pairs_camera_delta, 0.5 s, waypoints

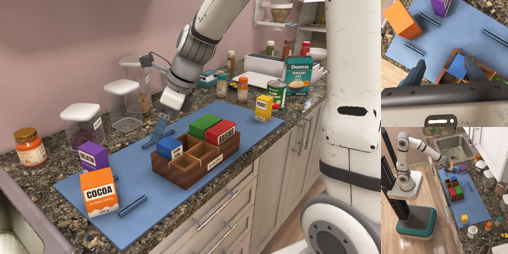R -76 4 691, -40 78 49, 12 -49 87, 74. Camera 503, -2 -88 -48

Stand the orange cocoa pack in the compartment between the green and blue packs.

position x=-133 y=+71 z=-67 rotation rx=-1.4 ry=-26.6 rz=-9.7
